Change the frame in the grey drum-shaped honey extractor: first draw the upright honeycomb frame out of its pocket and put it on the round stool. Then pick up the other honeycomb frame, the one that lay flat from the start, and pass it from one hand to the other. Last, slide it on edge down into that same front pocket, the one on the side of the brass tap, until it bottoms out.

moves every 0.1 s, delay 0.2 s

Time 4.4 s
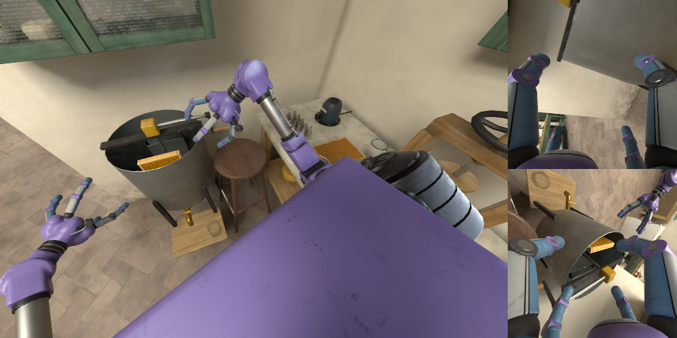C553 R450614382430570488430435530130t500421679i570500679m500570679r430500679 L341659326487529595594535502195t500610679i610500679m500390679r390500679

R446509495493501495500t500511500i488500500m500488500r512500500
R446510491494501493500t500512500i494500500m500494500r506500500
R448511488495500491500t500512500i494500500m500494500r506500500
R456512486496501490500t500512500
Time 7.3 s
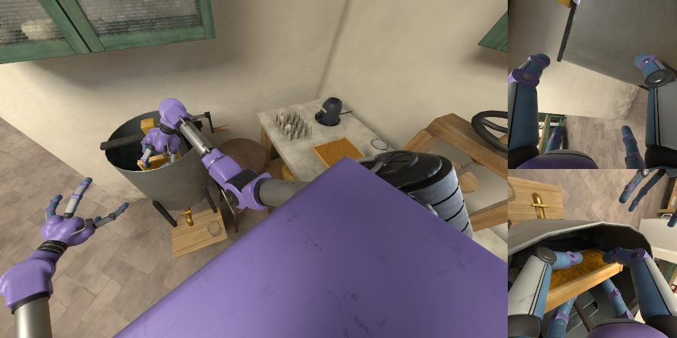C553 R389653375445581479421458546059t500461679i539500679m500539679r460500679 L341659326487529595594534502195t500610679i610500679m500390679r390500679

hold
R500499500t500505500i495500500m500495500r505500500
hold
R500499500t500505500i494500500m500494500r506500500
Rt500505500i494500500m500494500r506500500
Rt500505500i494500500m500494500r506500500
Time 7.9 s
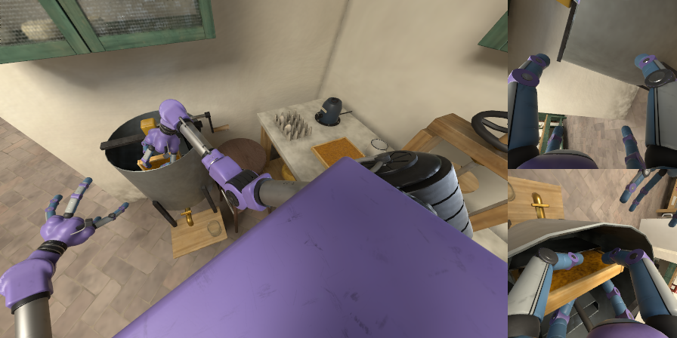C553 R389653375445581479421458546051t500465679i536500679m500536679r464500679 L341659326487529595594534502195t500610679i610500679m500390679r390500679

Rt500505500i494500500m500494500r506500500
Rt500505500i494500499m500494499r506500499
Rt500505500i494500499m500493499r506500499
Rt500505500i494500499m500494499r501500499
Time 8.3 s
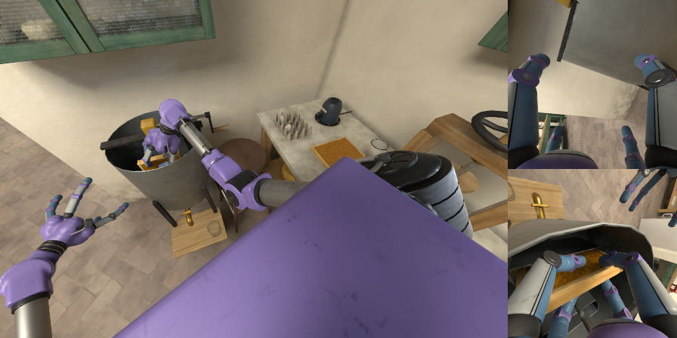C553 R389653375445581479421458546039t500471679i529500679m500530680r471500679 L341659326487529595594534502195t500610679i610500679m500390679r390500679

Rt500499500i494501500m501494500
Rt500502499i498501499m501497499r503500499
Rt500513493i484501491m501482490r519499491
R500500500t500524487i469501480m501468479r533499481
R500497500t500529481i460502471m502459470r540499472
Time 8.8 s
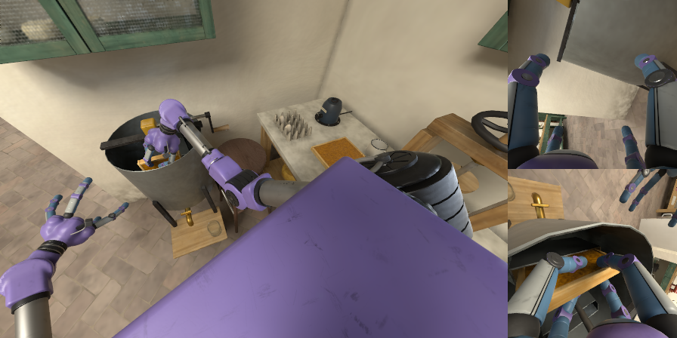C553 R389653375445581479421458546033t500473679i526499680m499526680r472501679 L341659326487529595594534502195t500610679i610500679m500390679r390500679

R500493500t500527483i465504475m505463474r538496474
R500484500i470508479m508466476r534491477
R500476500i472511481m509467477r532488478
R499466501i472512481m510467477r532487478
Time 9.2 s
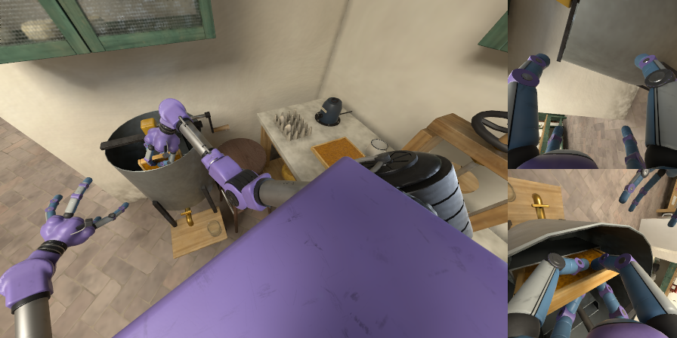C553 R389651375445581479421459546022t500478677i517493674m494519676r480507675 L341659326487529595594534502195t500610679i610500679m500390679r390500679

R500459501
R500453501t499526483i472513480m511467477r532485477
R501451500
R501451500500499500500t499526483i472515480m512467477r533484477
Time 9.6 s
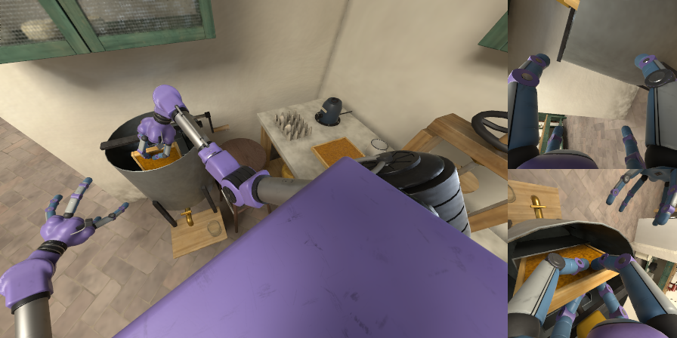C553 R389635375445581479422458546022t500478677i517493674m494519676r480507676 L341659326487529595594534502195t500610679i610500679m500390679r390500679

R501451501500499501500t499526483i472516480r533483477
R505451503501499502500t499527483i472517480m513467477r533481477
R510451504502498504500
R517452506502497507500t499527483i472518480r533480476
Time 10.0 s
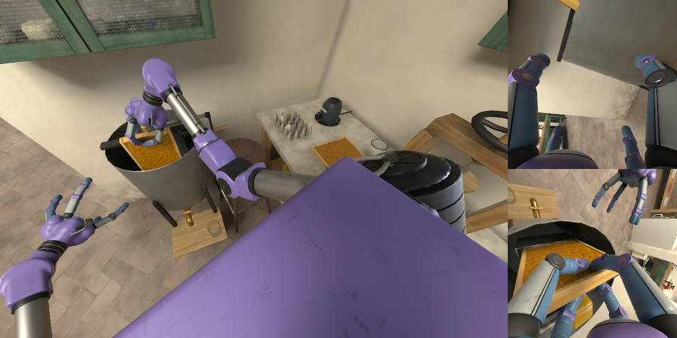C553 R390618375444580479422457546022t500478677i517493675m494519676r480506676 L341659326487529595594534502195t500610679i610500679m500390679r390500679

R523452509503497508500t499527483i472519480m514467477r533479476
R530455512504498509500t499527482i472520479m514467476r533478475
R534457513504498509500t499527482m515467476r533477475
R539462515504497507500t498527482i472521479r533476475
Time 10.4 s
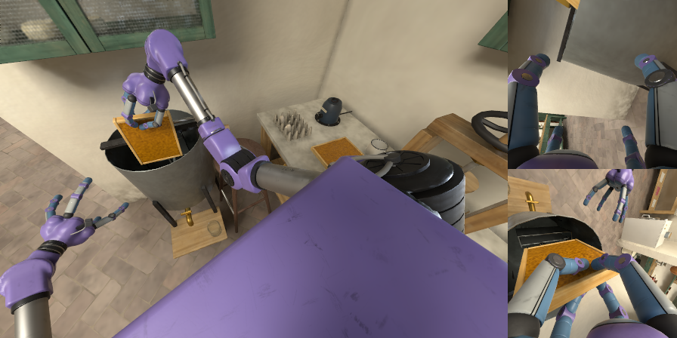C553 R399595379435574481426446541022t500478677i517494675m494519676r480506676 L341659326487529595594534502195t500610679i610500679m500390679r390500679

R542465516504497506500t498527482i472522479m516467476r533475475
R545469516505498505500t498527482i472523479
R548473516505498504500t498527482
R550479517504499502500t498527482i472524479m517467476
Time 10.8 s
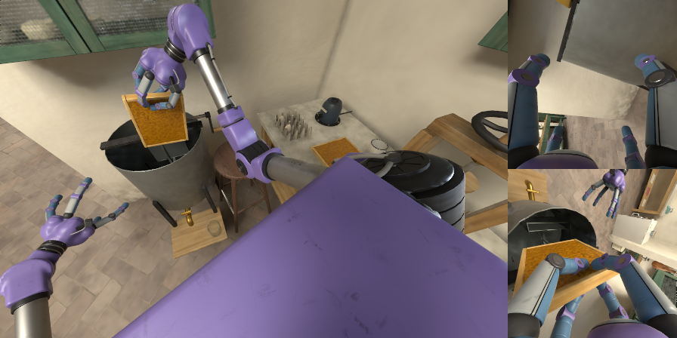C553 R413582384430569483430438536022t500478677i517494675m494519676r480506676 L341659326488529595594534502195t500610679i610500679m500390679r390500679

R551484518503499500500t498527482
R552491518502499498500t498527482i472525479m518467476
R553497519502498497500t498527482
R552505520501499496500t498527482m519467475
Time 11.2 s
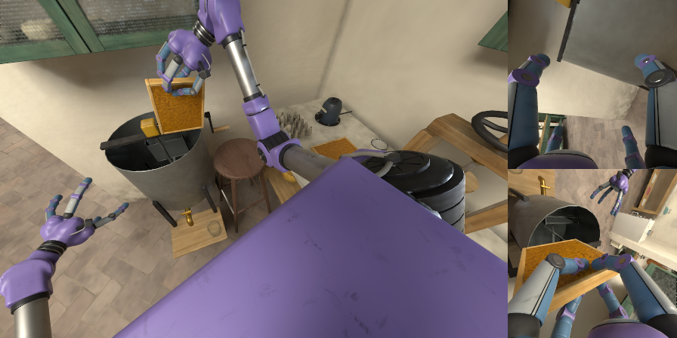C553 R434574391428568486431434531022t500478677i517494675m494520676r480506676 L341659326488529595594534502195t500610679i610500679m500390679r390500679

R550512520500499495500t498527482
R547520520498499495500t498527482i471525478
R544526521497499494500t497527482m520467475
R539532522497499494500t497527482
